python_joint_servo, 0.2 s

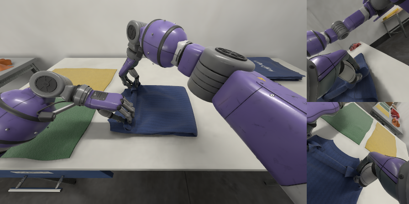R joints 124 -6 -78 40 94 -82 -44, 610 92 854, -1 -28 -96, 3 96 -28, 6, tips 16 39 122, 21 59 125, 4 60 124, -13 57 122. L joints 67 53 -26 120 110 -71 -47, 412 96 853, -1 -40 -92, 3 92 -40, 4, tips 16 -40 123, 20 -59 125, 4 -59 124, -13 -55 122. Torso joints 276. Base. Head 0 46. Camera 205 0 1159, 70 0 -72, 0 -100 0
right.servo_j([2.168, -0.097, -1.357, 0.696, 1.633, -1.429, -0.760])
right.gripper.move(0.006)
right.move_thumb(0.016, 0.039, 0.122)
right.move_index(0.021, 0.059, 0.125)
right.move_middle(0.004, 0.060, 0.124)
right.move_ring(-0.013, 0.057, 0.122)
left.servo_j([1.170, 0.922, -0.461, 2.089, 1.920, -1.233, -0.820])
left.gripper.move(0.004)
left.move_thumb(0.016, -0.040, 0.123)
left.move_index(0.020, -0.059, 0.125)
left.move_middle(0.004, -0.059, 0.124)
left.move_ring(-0.013, -0.055, 0.122)
torso.move(0.276)
base.move(0.000, 0.000, 0.000)
head.move(-0.001, 0.800)

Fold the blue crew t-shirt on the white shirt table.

right.servo_j([2.166, -0.120, -1.387, 0.662, 1.642, -1.422, -0.772])
right.gripper.move(0.000)
right.move_thumb(0.016, 0.048, 0.119)
right.move_index(0.021, 0.053, 0.123)
right.move_middle(0.005, 0.057, 0.123)
left.servo_j([1.128, 0.923, -0.449, 2.075, 1.932, -1.218, -0.868])
left.gripper.move(0.000)
left.move_thumb(0.017, -0.051, 0.119)
left.move_index(0.021, -0.052, 0.123)
left.move_middle(0.005, -0.056, 0.123)
head.move(-0.004, 0.800)
